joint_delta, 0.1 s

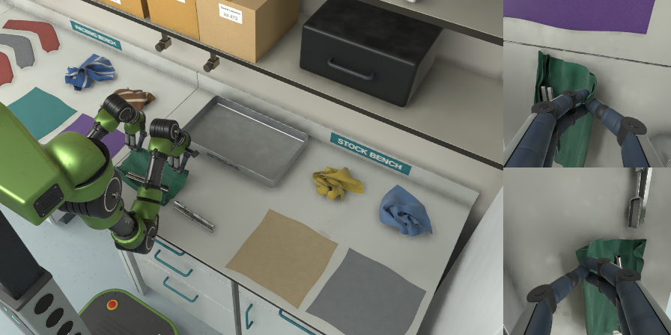R joints -20 11 107 -10 -88 -162, 521 -74 71, -14 0 -99, -99 0 14, 0, tips 0 -7 146, 12 4 147, -12 4 148. L joints -14 8 110 -9 -88 -166, 520 128 70, -15 0 -99, 99 5 -15, 0, tips 0 7 146, 12 -5 147, -12 -4 148. Torso joints 696. Base. Camera -282 -909 1437, 53 35 -77, 54 -84 -1

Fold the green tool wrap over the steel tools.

R503500473494542502500t500514493i500488494m500487494 L503501472500544504500t500484492i500511494m500514493 B500500500
